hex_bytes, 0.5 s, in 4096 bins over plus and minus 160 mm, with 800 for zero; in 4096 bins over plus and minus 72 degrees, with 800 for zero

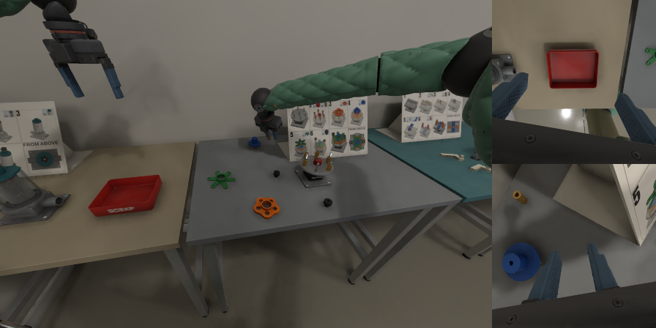R 124 347 717, 30 88 38, 78 0 -62, 34. L -418 108 493, -1 100 0, 100 1 -8, 110. Base. Camera 450, 0 58 81, 100 0 0

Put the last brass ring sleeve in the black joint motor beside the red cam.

B52459B1879B8118A7B1E8038077FE800800800000800800800
